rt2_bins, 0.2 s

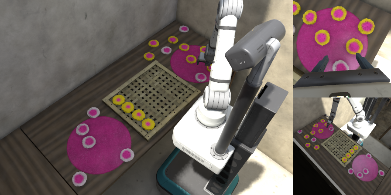R 295 -376 78, 21 -33 -92, -89 -46 -3, 90. Base. Camera -155 822 1360, 36 -47 -80, -79 -62 1

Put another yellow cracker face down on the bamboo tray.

0 114 103 121 112 124 126 46 128 128 128
